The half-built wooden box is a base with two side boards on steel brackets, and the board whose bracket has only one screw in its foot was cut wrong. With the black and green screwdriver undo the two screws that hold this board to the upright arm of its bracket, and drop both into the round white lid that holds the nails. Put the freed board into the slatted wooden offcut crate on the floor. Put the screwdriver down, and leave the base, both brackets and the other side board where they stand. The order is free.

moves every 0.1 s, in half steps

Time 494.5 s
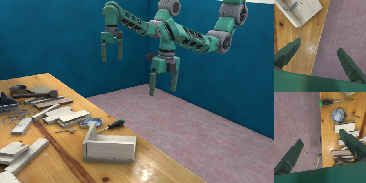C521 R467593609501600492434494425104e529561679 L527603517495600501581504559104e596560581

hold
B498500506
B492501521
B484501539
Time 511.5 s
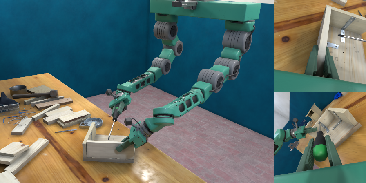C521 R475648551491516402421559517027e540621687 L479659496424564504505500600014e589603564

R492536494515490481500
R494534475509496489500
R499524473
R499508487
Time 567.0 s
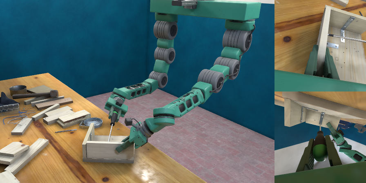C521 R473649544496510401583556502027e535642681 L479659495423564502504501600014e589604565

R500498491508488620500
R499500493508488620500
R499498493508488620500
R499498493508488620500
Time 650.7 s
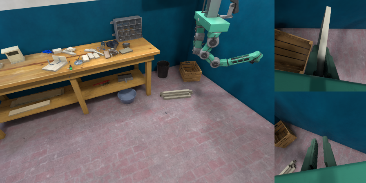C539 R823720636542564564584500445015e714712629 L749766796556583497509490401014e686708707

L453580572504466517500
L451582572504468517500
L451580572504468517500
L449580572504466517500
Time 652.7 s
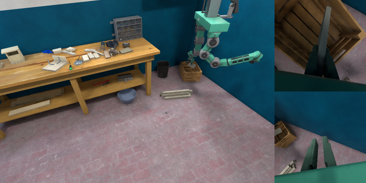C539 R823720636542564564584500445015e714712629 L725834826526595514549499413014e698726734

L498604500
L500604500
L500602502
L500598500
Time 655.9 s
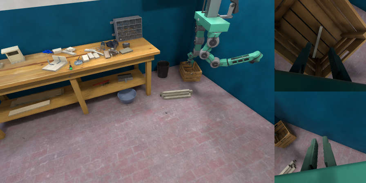C539 R823720636542564564584500445015e714712629 L725834826526595515550500413046e699727737

L502388502
L502388502
L502388502
L500388500e496486473
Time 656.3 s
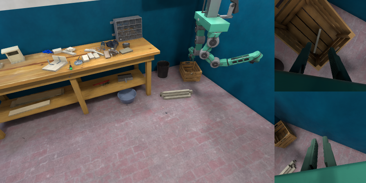C539 R823720636542564564584500445015e714712629 L725810826526595515550500413046e697722728

L500406500e497490481
L502448500e499496492
L502484500e500498500
Le500502502
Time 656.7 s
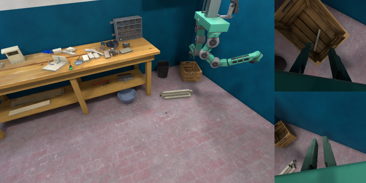C539 R823720636542564564584500445015e714712629 L725801826526595515550500413046e697721725

hold
hold
hold
hold
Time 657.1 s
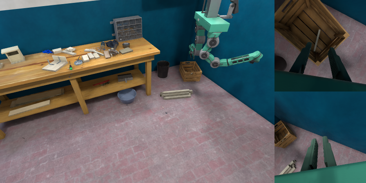C539 R823720636542564564584500445015e715712629 L725801826526595515550500413046e697721725

hold
hold
hold
hold
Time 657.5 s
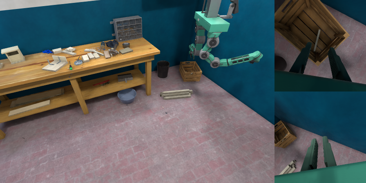C539 R823720636542564564584500445015e715712629 L725801826526595515550500413046e697721725

done
